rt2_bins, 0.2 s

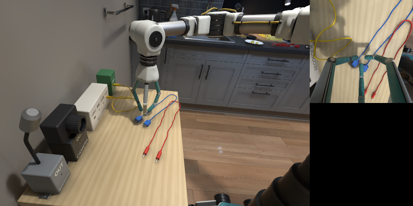R 574 -177 34, 2 3 -100, -93 37 -1, 23, tips 0 -18 200, 16 9 199, -15 9 200. Camera 481 338 445, 9 -81 -58, -99 -15 6

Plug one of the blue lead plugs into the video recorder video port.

0 128 128 128 128 128 130 221 128 128 128 128 128 128 128 128 128
